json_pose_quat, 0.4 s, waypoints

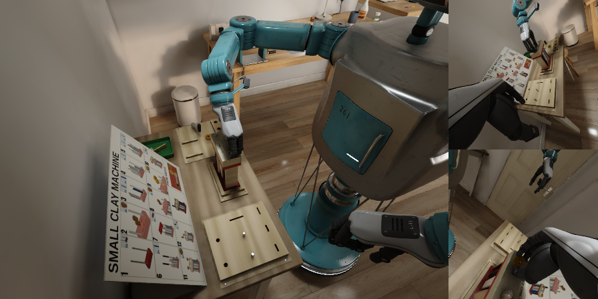R 490 -85 194, 1 -1 -100, 11 99 -1, 19, tips 16 30 124, 24 64 125, 6 64 125. L 400 280 253, 0 0 -100, -69 72 0, 35, tips 15 -12 125, 15 -81 126, 7 -43 74. Base. Camera 658 340 667, -22 -65 -72, -94 35 -3
{"right": {"position": [0.490, -0.085, 0.194], "rotation": [0.005, 0.054, 0.999, -0.007], "gripper": 0.019, "thumb": [0.016, 0.030, 0.124], "index": [0.024, 0.064, 0.125], "middle": [0.006, 0.064, 0.125]}, "left": {"position": [0.400, 0.280, 0.253], "rotation": [0.001, 0.373, -0.928, 0.001], "gripper": 0.035, "thumb": [0.015, -0.012, 0.125], "index": [0.015, -0.081, 0.126], "middle": [0.007, -0.043, 0.074]}, "base": [0.000, 0.000, 0.000]}

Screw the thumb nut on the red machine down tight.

{"right": {"position": [0.490, -0.084, 0.194], "rotation": [0.004, 0.373, 0.928, -0.006], "gripper": 0.005, "thumb": [0.018, 0.054, 0.115], "index": [0.022, 0.052, 0.121], "middle": [0.005, 0.052, 0.120]}, "left": {"rotation": [-0.003, 0.379, -0.925, -0.001], "gripper": 0.036, "index": [0.015, -0.082, 0.126], "middle": [0.007, -0.043, 0.073]}}
